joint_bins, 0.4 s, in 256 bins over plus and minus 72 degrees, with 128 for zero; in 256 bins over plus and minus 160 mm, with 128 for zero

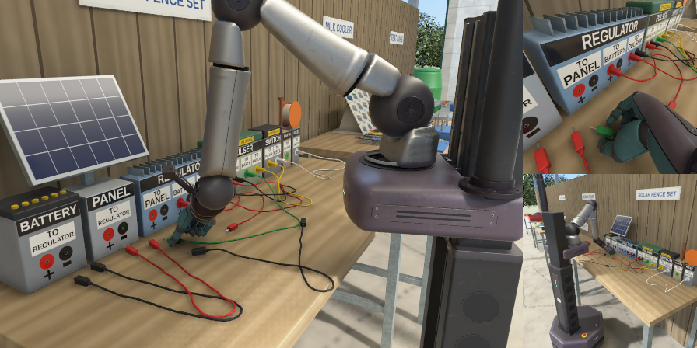R joints -11 58 1 113 70 -46 38, 542 -38 15, 57 2 -82, 3 -100 0, 15, tips 15 26 124, 15 68 125, 7 44 74, -10 41 66, -21 39 59. Torso joints 742. Base. Camera 174 799 425, 18 -94 -27, -98 -19 0

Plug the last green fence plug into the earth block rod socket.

128 128 128 128 128 128 128 19 128 132 128 128 125 128 128 128 128 128 128 128 128 128 128 128 128 128 128
